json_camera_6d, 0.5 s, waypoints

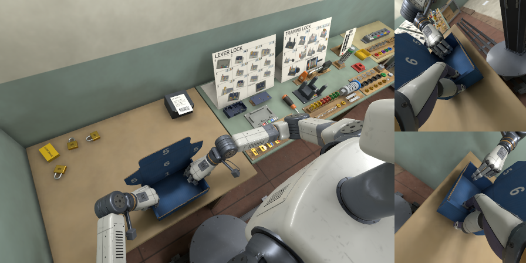R 6 212 950, -13 52 84, -84 39 -37, 12, tips 14 31 126, 22 58 126, 5 58 122, -14 57 119, -30 95 107. L -186 292 850, -12 51 85, -85 39 -35, 6, tips 17 -46 125, 25 -66 129, 9 -66 134, -9 -38 57, -21 -38 54. Base. Camera 934, 12 -52 -84
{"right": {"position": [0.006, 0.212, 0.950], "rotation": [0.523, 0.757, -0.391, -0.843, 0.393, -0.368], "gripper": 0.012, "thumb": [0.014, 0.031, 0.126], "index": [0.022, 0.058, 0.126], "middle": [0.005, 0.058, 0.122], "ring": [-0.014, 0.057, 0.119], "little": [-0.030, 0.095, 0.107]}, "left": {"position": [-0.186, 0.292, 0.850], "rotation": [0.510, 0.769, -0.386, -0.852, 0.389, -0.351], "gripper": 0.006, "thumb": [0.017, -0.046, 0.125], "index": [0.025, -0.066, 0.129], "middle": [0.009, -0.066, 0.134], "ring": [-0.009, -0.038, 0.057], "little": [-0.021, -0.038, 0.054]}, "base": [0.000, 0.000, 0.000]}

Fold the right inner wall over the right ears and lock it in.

{"right": {"position": [0.007, 0.211, 0.952], "rotation": [0.518, 0.759, -0.393, -0.847, 0.391, -0.361], "gripper": 0.000, "thumb": [0.018, 0.059, 0.116], "index": [0.021, 0.045, 0.121], "middle": [0.005, 0.046, 0.115], "ring": [-0.011, 0.047, 0.113], "little": [-0.027, 0.095, 0.107]}, "left": {"position": [-0.189, 0.296, 0.852], "rotation": [0.515, 0.761, -0.396, -0.849, 0.387, -0.360], "gripper": 0.000, "thumb": [0.017, -0.053, 0.122], "index": [0.024, -0.061, 0.128], "middle": [0.009, -0.059, 0.132], "ring": [-0.009, -0.038, 0.057], "little": [-0.021, -0.038, 0.055]}, "base": [0.000, 0.000, 0.000]}
